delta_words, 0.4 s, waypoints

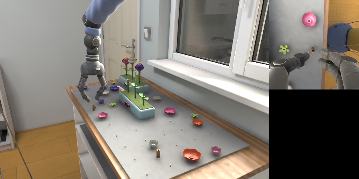R -205 391 952, -5 100 -8, -91 -8 -40, 23, tips 0 -24 177, 15 23 178, -15 22 178. Base. Camera 469, 0 35 94, 100 0 0

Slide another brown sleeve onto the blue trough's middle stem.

R right 1 down 41 near 1 tipaway 0t500499500i500501500m500500500
